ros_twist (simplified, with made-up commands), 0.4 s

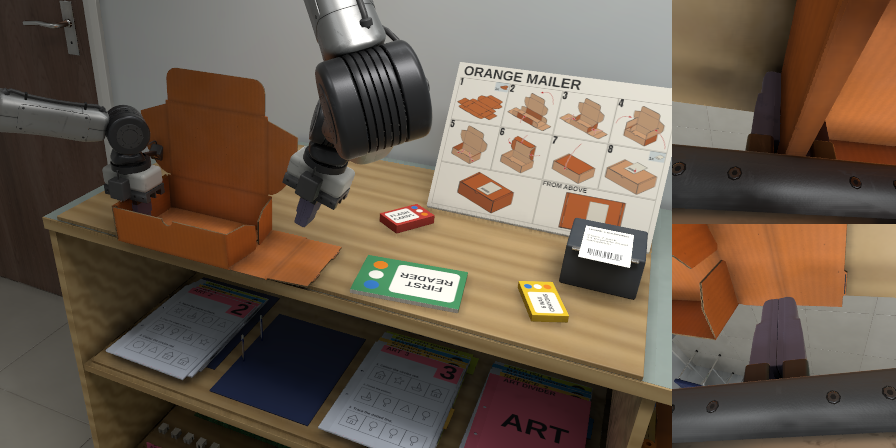R 125 -240 911, -1 31 -95, 1 -95 -31, 0. L 115 106 830, 0 0 -100, 1 -100 0, 9. Base. Camera -733 -674 1404, 81 36 -47, 41 -91 2

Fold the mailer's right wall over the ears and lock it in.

right_twist: {linear: {x: -0.007, y: -0.096, z: -0.022}, angular: {x: 0.22, y: -0.01, z: 0.00}}
right_gripper: {position: 0.004}
left_twist: {linear: {x: -0.002, y: 0.003, z: 0.000}, angular: {x: -0.11, y: 0.00, z: 0.00}}
left_gripper: {position: 0.000}
cmd_vel: {linear: {x: 0.000, y: 0.000}, angular: {z: 0.000}}
